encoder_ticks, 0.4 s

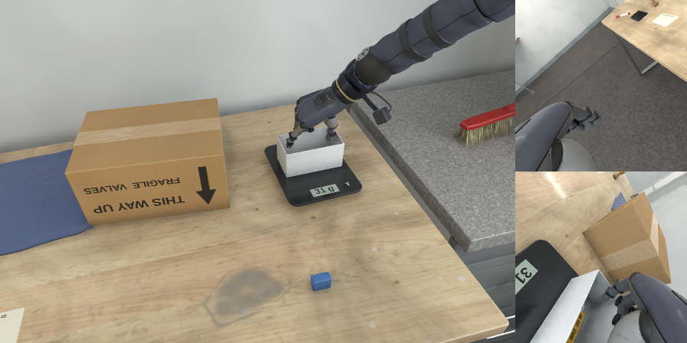R joints -6 109 -56 71 32 21 61, 336 -783 81, 2 -33 -94, 100 2 2, 55, tips 15 -1 124, 15 94 126, 6 43 69, -10 41 61, -21 40 56. L joints 100 8 -81 112 66 -104 99, 436 -65 281, 0 0 -100, -100 0 0, 96, tips 15 12 123, 21 -106 124, 4 -106 125, -13 -107 122, -28 -104 102. Torso joints 761. Camera 590 -92 619, -14 -75 -65, -97 23 -5
1975,3288,1405,2854,2409,2285,2743,55,15,-1,124,15,94,126,6,43,69,-10,41,61,-21,40,56,3185,2142,1125,3323,2803,868,3172,96,15,12,123,21,-106,124,4,-106,125,-13,-107,122,-28,-104,102,761

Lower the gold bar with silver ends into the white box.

1983,3395,1373,2900,2423,2328,2792,55,15,-1,124,15,95,126,6,43,74,-10,40,66,-21,39,58,3185,2143,1125,3325,2803,868,3173,96,15,12,123,21,-106,124,4,-106,125,-13,-107,122,-28,-104,102,761
